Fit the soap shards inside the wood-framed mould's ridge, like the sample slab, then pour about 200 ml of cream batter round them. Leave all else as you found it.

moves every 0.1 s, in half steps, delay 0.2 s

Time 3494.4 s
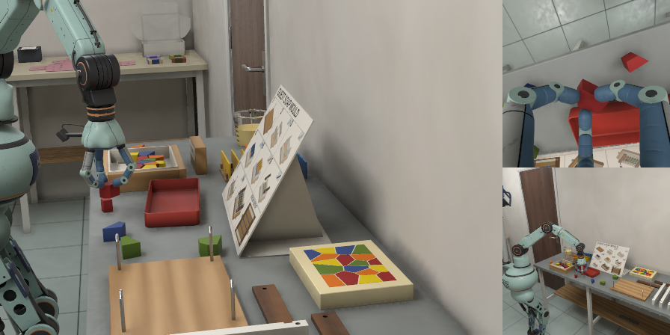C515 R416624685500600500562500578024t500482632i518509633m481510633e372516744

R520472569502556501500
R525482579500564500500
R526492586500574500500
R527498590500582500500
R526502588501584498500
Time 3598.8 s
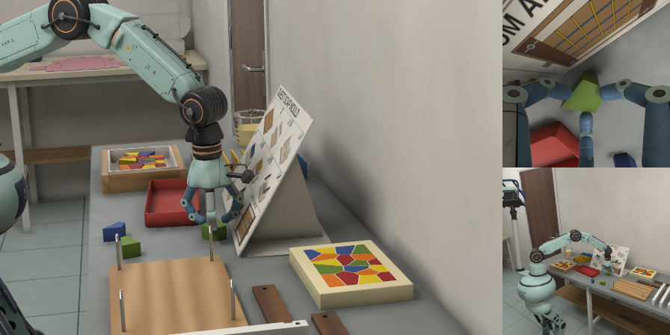C515 R475640654504600503415505448037t500472633i522513633m478513633e408535690

Rt500501498i496498497m503498497
Rt500503496i493496495m506496495
R500502500t500505496i490494494m509494494
Ri491495495
Ri491496496m508495496
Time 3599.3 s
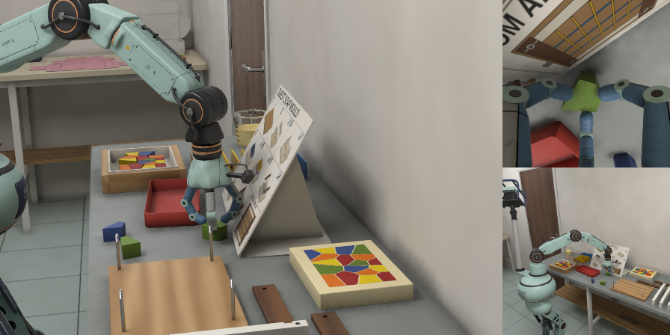C515 R475640654504600503415505448034t500473632i521512633m479512632e408535690

Rm507495496
R500498500
R500496500
R500490500
R500482500
R500474500
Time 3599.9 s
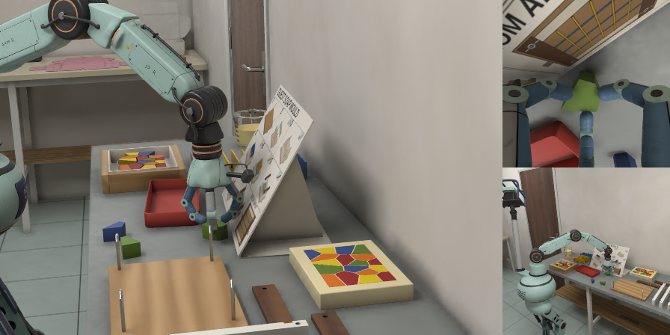C515 R475640654504600503415505448034t500473633i522512633m479512632e407535690

R500468500
R500466500
R500470500
R500480500
R500490500
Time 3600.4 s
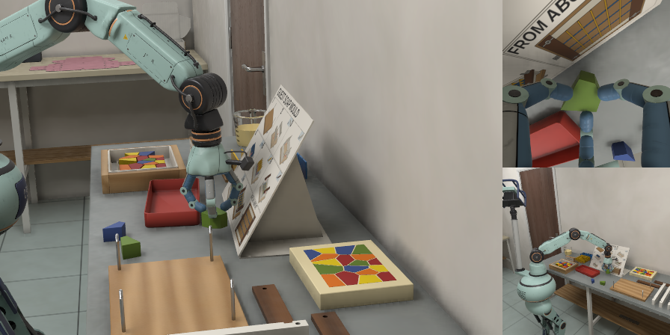C515 R475632654504600503415505448034t500473633i522512633m479512632e406530691

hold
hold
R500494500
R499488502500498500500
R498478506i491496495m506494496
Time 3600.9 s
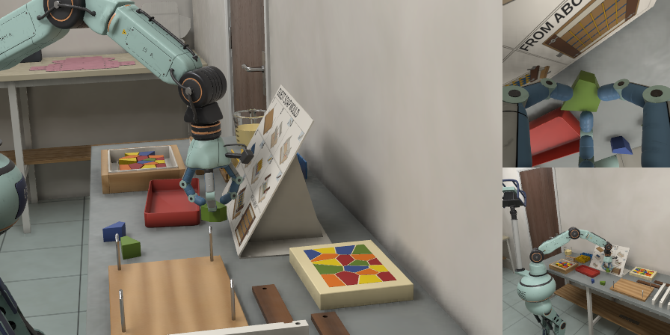C515 R475630654504600503415505448034t500473633i522512633m479512632e405530691

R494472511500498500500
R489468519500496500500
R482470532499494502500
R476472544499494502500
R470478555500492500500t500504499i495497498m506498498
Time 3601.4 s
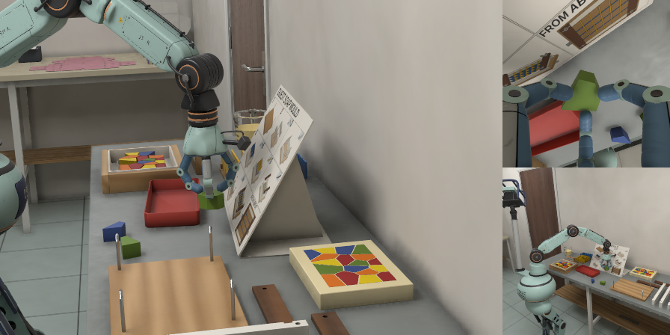C515 R473623658504600503416505446034t500473633i521512633m479511632e403524693

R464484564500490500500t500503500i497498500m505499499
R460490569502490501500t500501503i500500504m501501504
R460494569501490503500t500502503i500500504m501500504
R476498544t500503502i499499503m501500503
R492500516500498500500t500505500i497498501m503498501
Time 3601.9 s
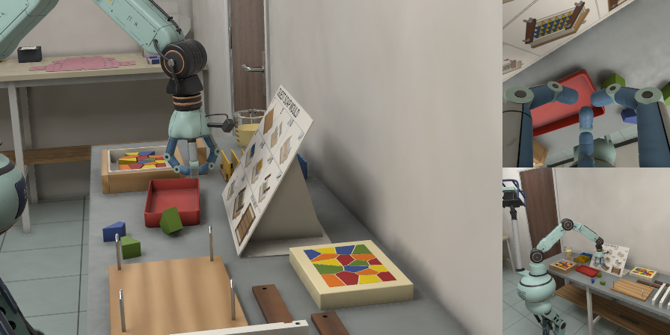C515 R463619676503600503421504438017t500481632i513508632m487508632e396508704

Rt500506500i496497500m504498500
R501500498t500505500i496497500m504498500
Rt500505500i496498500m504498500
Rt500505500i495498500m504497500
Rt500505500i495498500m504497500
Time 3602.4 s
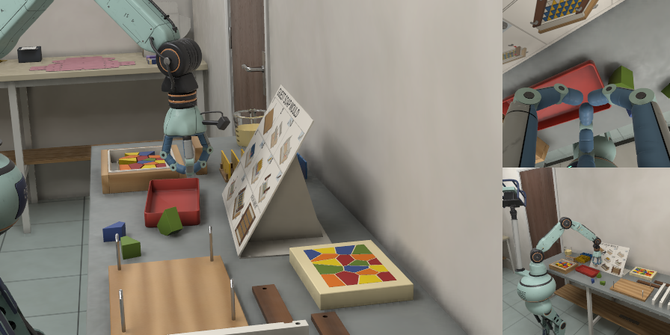C515 R461619678503600503422504437005t500488633i509505633m491505633e395507706

Rt500503501
Rt500494506i506504507m494504507
Rt500476514i524514515m473516516
Rt500449516i548528516m449530515
Rt500438509i551529509m451528510
Rt500456501i543525499m464521499
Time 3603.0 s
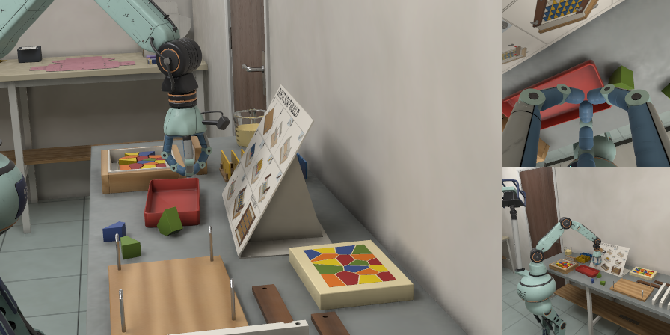C515 R461619678503600503422504438015t500484640i512507640m486508641e395507706

Rt500476496i525514495m478513495
Rt500488497i513507496
Rt500493498
Rt500498499
Rt500499499
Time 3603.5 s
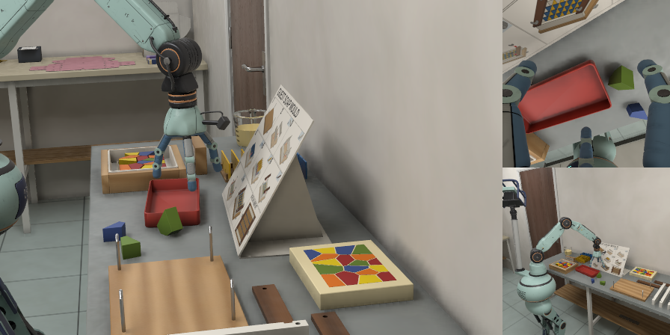C515 R461619678503600503422504438142t500420648i570540647m431540647e395507706

Rt500506500i494497500m505497500
R499500497t500513500i490494500m510495500
Rt500512500m509495500
R497500497500502500500t500509499i492495499m508495499
R496502494502504501500t500505499i491495499m508495499
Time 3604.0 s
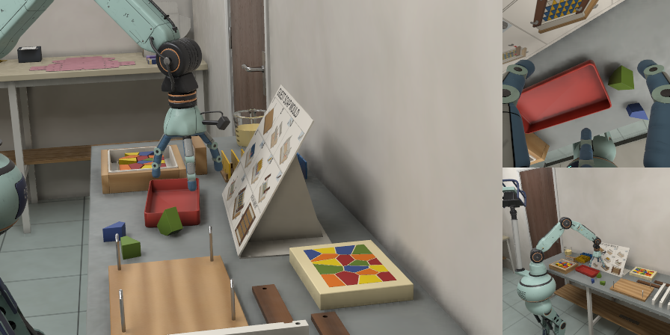C515 R461619678503600503422504438129t500428647i563536647m437537647e395507705

R495502492501506503500t500504500i491495500m509495500
R495502490501506503500t500505500i490495500m510494500
R493502489503508503500t500507500i490494500m510494500
R491502488503508503500t500508500i490494500m510494500
R490502486502510505500t500508500i490494500m510494500
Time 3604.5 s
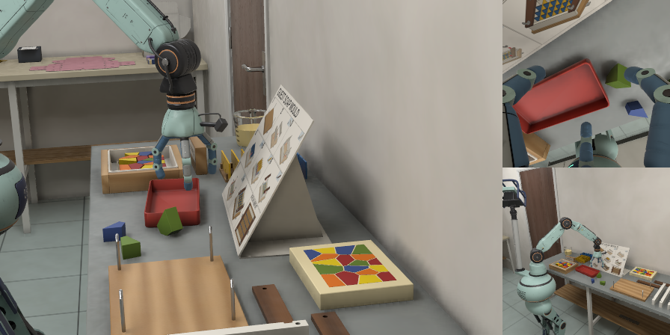C515 R460619676502600504419504441103t500437647i550529647m450529647e395508704

R491502484504512506500t500508500i490494500m510494500
R491502484504514506500t500508500i490494500m510494500
R491502484504514506500t500508500i490494500m511494500
R489504483504516508500t500511500i489494500m511494500
R489504483504516508500t500512500i495497500m505497500
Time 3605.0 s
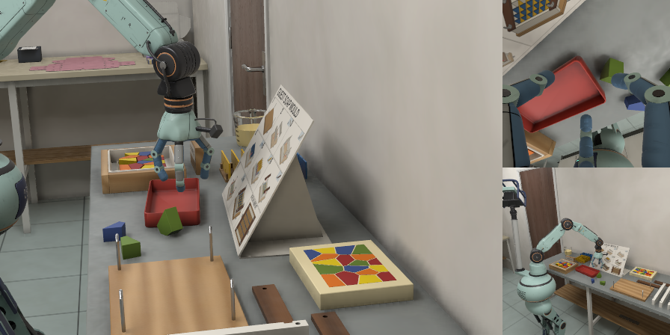C515 R457619672498600508413502451073t500450647i536521647m464521647e396510700

R491502484504516508500t500512500i495497500m505497500
R492502487502514507500t500511500
R492502487502514505500t500502499i494496498m506496498
R492502487502512505500t500504500i499500500m501500500
R492502487502510505500t500503500i496498499m504498499
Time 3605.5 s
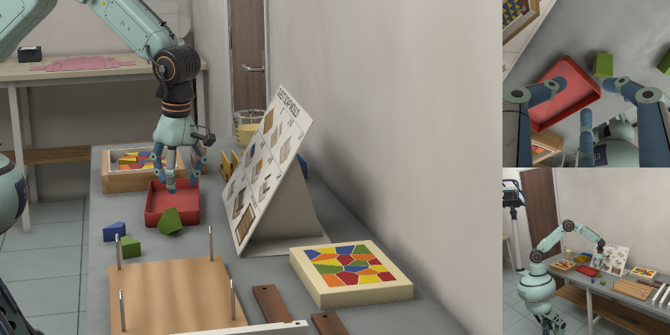C515 R455620668492599511407497464048t500466647i527515647m473515647e397512697

R493504489502510505500t500507499i493496498m507496498
R493504489502508505500t500501500i499499500m501500500
R493504491501508504500i503502501m496502501
R495504492501506503500t500499501
R496504492501504503500m496502501
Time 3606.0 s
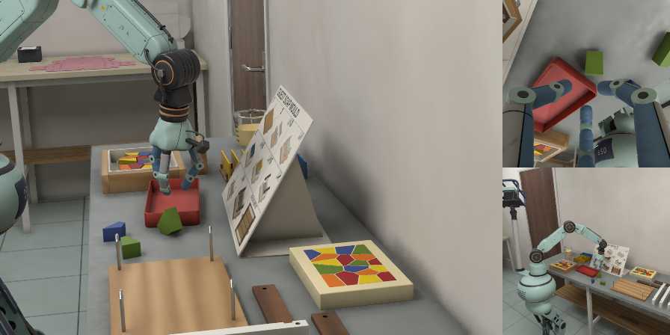C515 R453621665489598514404493473037t500470646i522512645m479513645e397515694

R498504495501504503500
R497506497501504503500
R497506497499504502500
R499506497
R501506498500502500500
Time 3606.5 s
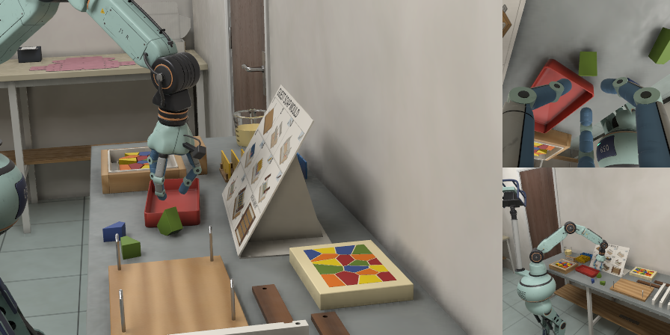C515 R452622663487598516403491477044t500470647i526515647m474515647e398516693

R500504500
hold
R500500500
hold
hold
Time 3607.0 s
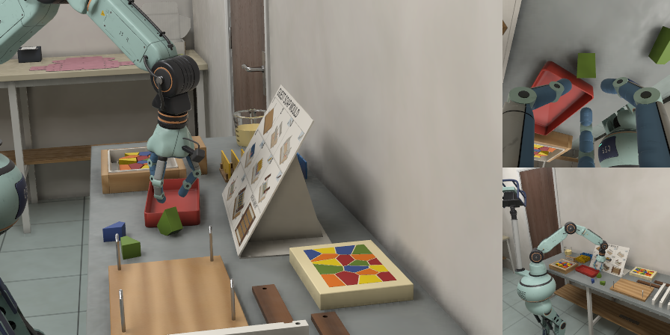C515 R451623663487598516403491478044t500470647i526515647m474515647e398517692

R497512501
R496522505501500503500
R495528507
R496526505
R497524503
R497520503
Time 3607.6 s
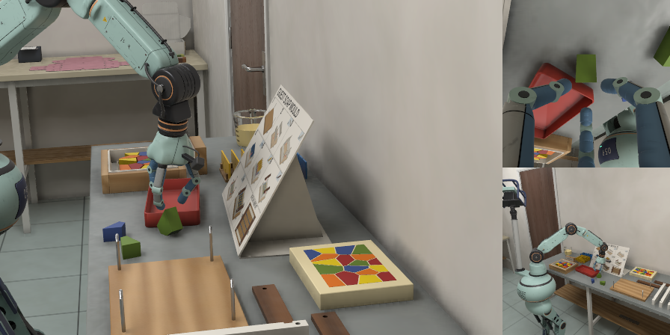C515 R451628664486598516403490478044t500470647i526515647m474515647e399519692

R497516503
R499514504
R499510502
R500506500
hold
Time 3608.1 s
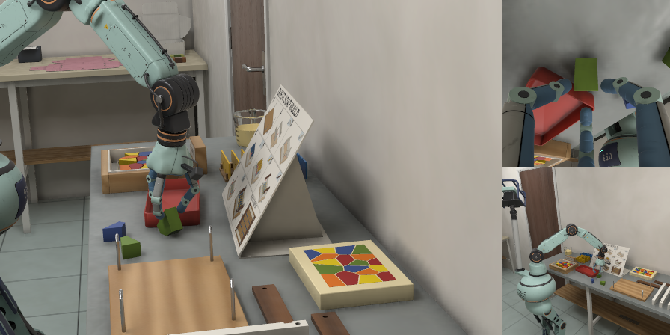C515 R450633665486598516403490478044t500470647i526515647m474515647e400521692

hold
Rt500505500i496497500m505497500
hold
Rt500505500i496497500
Rt500505500i495498500m505497500
Rt500501500i498499500m505497500
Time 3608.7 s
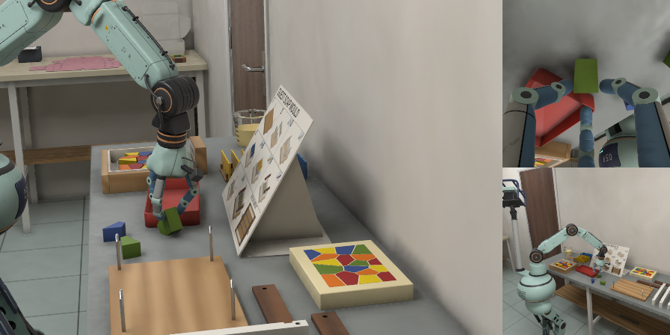C515 R450633664486598516403490478036t500474647i523513647m477513647e400521691

Rt500503498i496497498m504498498
Rt500506497i492494496m506496496
Rt500508497i492494496m506497496
Ri492493497m505497498
hold
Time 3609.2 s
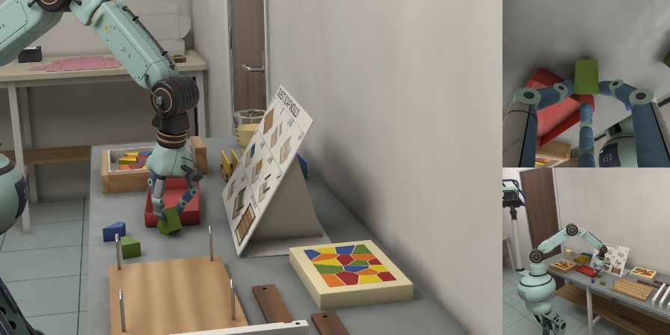C515 R450633664486598516403490478029t500476646i520513646m483510645e400521691

Ri494491497
R500496500
R500492500
R500484500
R500478500
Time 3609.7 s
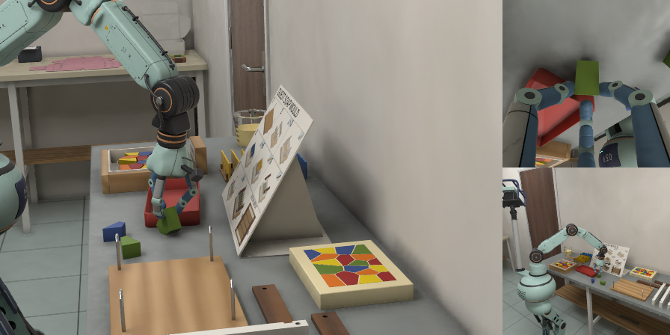C515 R450633664486598516403490478024t500477646i519513646m488507643e400521692

R500472500
R500470500
R500470500
R500474500i494490496
R500484500
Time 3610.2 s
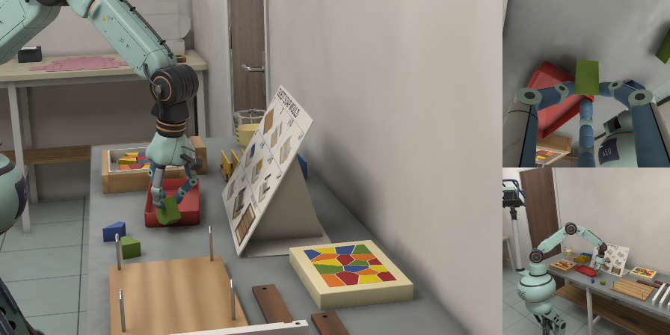C515 R450626665486598516403490478024t500477646i519513646m488507643e398517693

hold
hold
R501486498506498496500
R501470496514494490500
R502464488519492488500
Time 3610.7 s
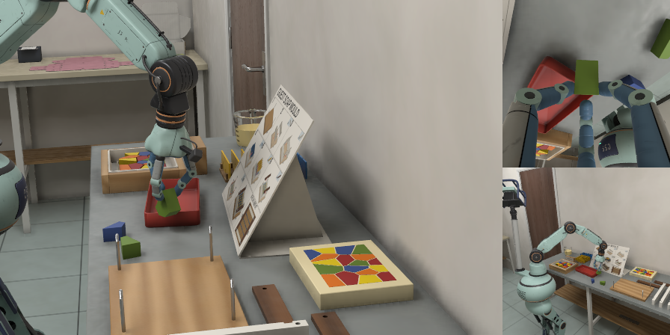C515 R450623665486598517403490478024t500476646i520513646m488507643e397515693

R502468482523492485500
R505482474525492484500
R508494467526490480500
R510512461532488475500i495490496
R512528455539486469500
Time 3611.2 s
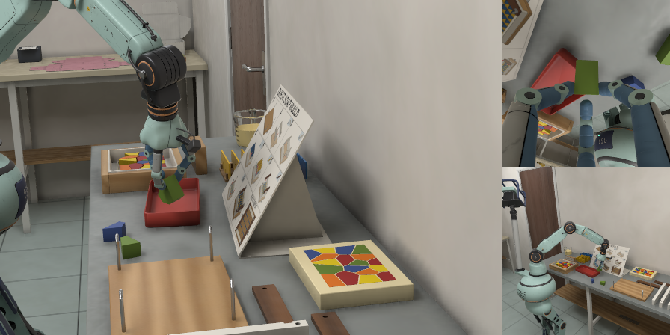C515 R451615661498593535405509470024t500476646i520513646m488507643e393517684

R512542449541486464500
R513548447541486462500
R509544463532490469500
R505536481519496481500
R502518494507498492500
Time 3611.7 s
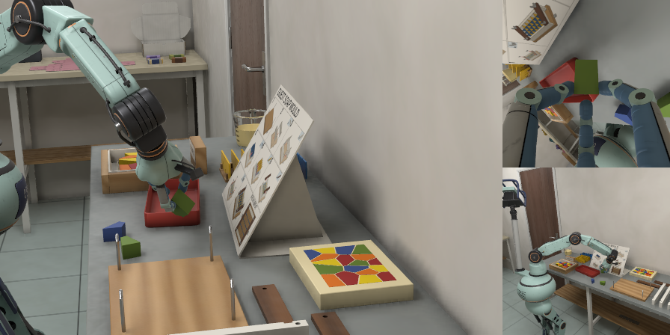C515 R455623650515575564416544468025t500476646i521512646m488507643e393539667

R500506500
hold
hold
R500512500502502501500
R500522500
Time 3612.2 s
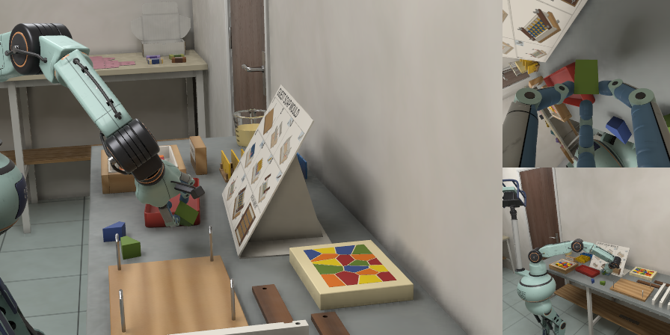C515 R456627647519568571421553469025t500476646i521512646m488507643e392549663

R501524498
R501522498
R500520500
R499514502
R500508500
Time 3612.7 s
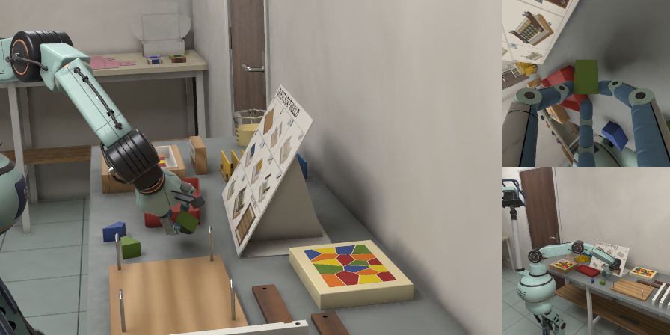C515 R456633647519568571421553471025t500476646i521512646m488507643e393554662

R498506499
R498504499
R500502500t500505498i495493497
Rt500502499i498498499
Rt500499500i501500500m499501500
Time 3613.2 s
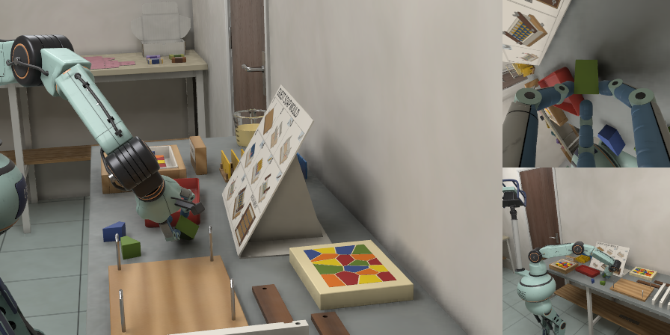C515 R456635647519568571421553471025t500476646i521512646m488507643e393555662

Rt500497500i503501500m497502500
Rt500495500i504502500m495503500
Rt500494500i505502500m490505502
Rt500497500i503502500m490506503
Ri501501500m492505503
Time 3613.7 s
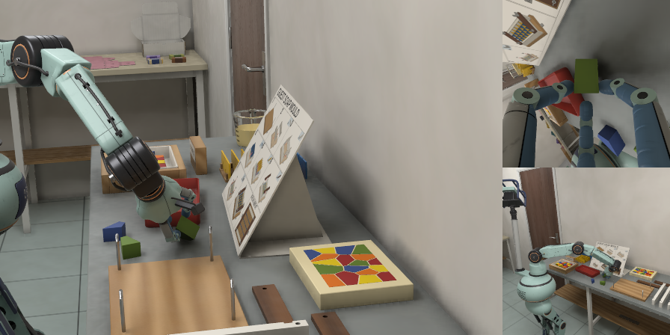C515 R456635647519568571421553471032t500472647i524514647m485509643e393555662

Rm495503502
hold
hold
R498500499m499501500
R497500497
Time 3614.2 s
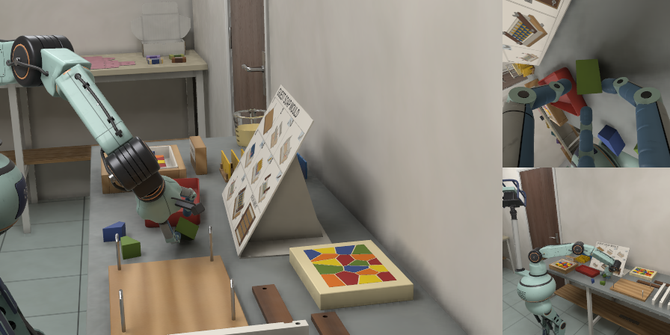C515 R456635647519568571421553471043t500470647i526515647m476514646e393555662

hold
R497500497
R497500497
R497500497
R498500495
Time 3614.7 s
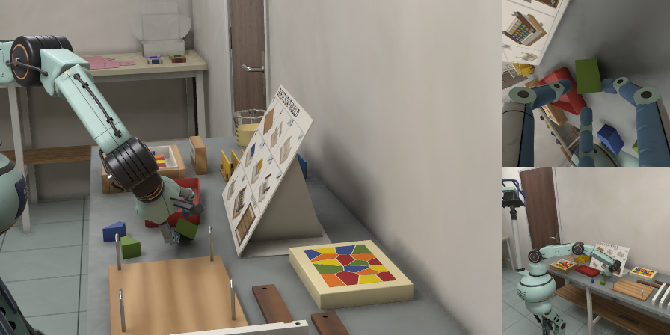C515 R455635646519568571421554471044t500470647i526515647m475515646e393555661

R496498494
R495498496
R495498496
R496500494
R495498492
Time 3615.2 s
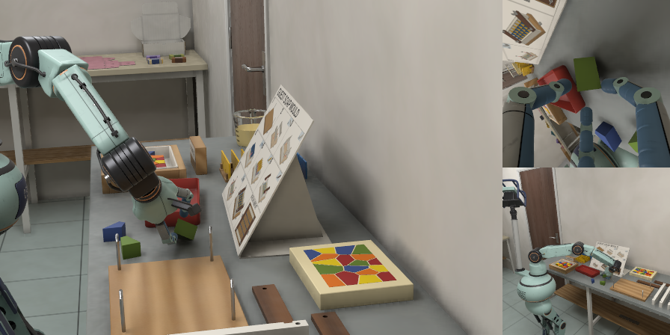C515 R454634645519568571421554471044t500470647i526515647m475515646e392555661

R493498491
R491496488
R486488484
R485478482
R487464483
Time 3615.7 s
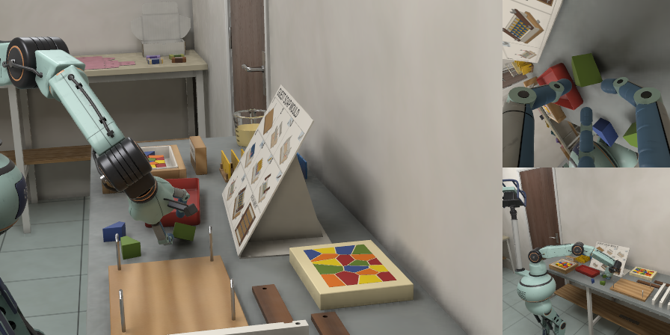C515 R452634643519568571421553470044t500470647i526515647m475515646e391556660

R488456485
R493468491
hold
hold
R500500500
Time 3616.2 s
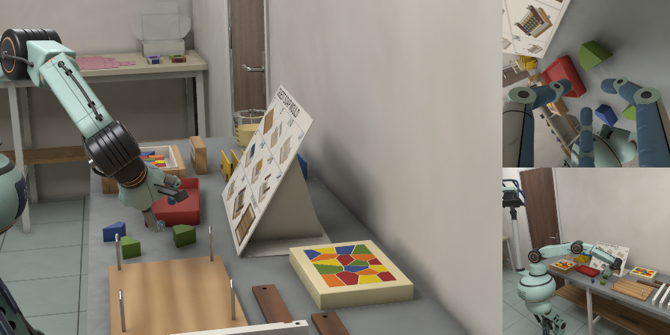C515 R449625639519568571421553471044t500470647i526515647m475515646e388551658

R500498500498498499500t500499500i501500500m498501500
R501488503492494497500
R504478506482492496500
R507474509477488494500
R512480513472484494500
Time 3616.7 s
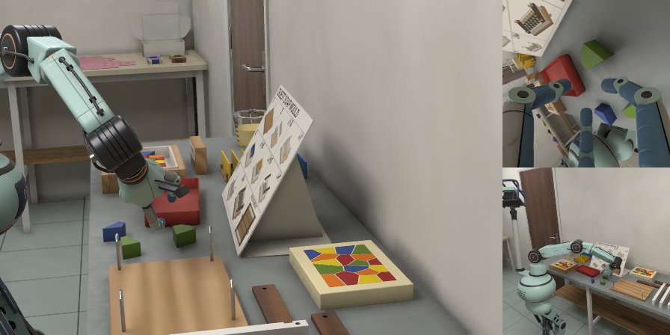C515 R449623639518572567423553464046t500469647i527515647m473516646e389546660

R520494520464478493500
R525506526456472493500
R528516529446464496500
R529524532439456497500
R529528532440454502500
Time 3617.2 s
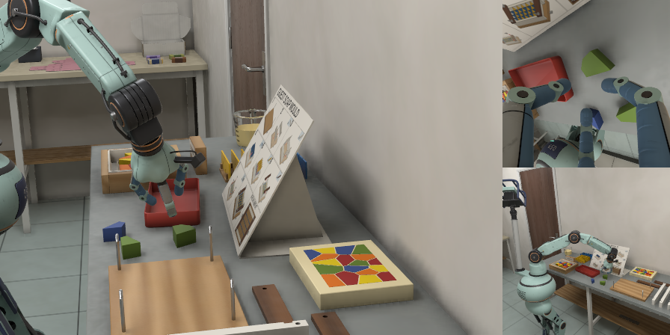C515 R454623644510591540438538431046t500469647i527515647m473516646e393528674

R526532528449458505500
R519530519462470505500
R511526510475480504500
R503512503489492502500
R499504502
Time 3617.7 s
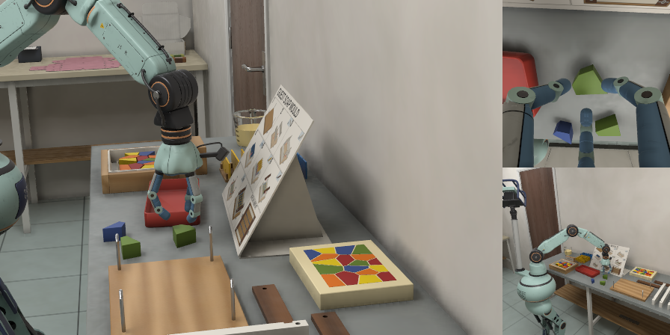C515 R460631649501600502466502406046t500469647i527515647m473516646e400522689

R500500500500500500500
hold
R500502500
R500508500
R500516500500502500500
R500520500
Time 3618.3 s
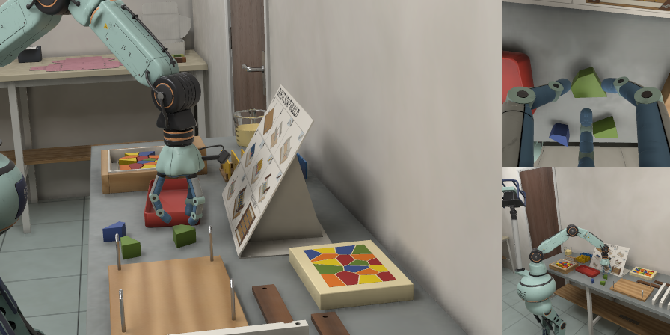C515 R460633650500600500467500406046t500469647i527515647m473516646e400523689

R498520499
R498518499
R500516500
R500512500
R500508500
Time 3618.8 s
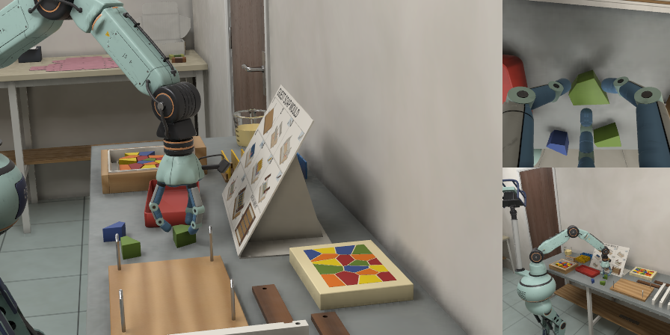C515 R460638649500600500466500406046t500469647i527515647m473516646e401525688

hold
hold
Rt500505500i495498500m504498500
hold
Rt500505500i495498500m504498500
Rt500505500i495497500m504497500
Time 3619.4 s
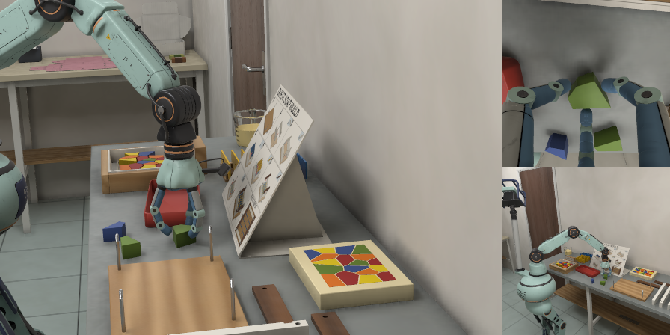C515 R460639649500600500466500406045t500470647i526515647m473516646e402526688

Rt500501500i499499500m500499500
Rt500503499i495497498m504497499
Rt500507497i491494495m509495496
Rt500508497i490494495m510494496
Rm510495496
hold
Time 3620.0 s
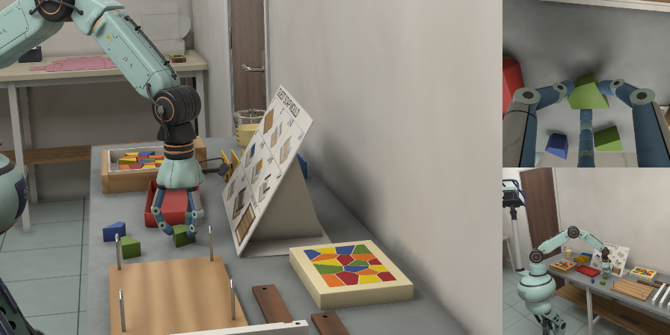C515 R460639649500600500466500406036t500475647i522513646m477513646e402526688

hold
R500496500
R500492500
R500486500
R500480500
R500472500
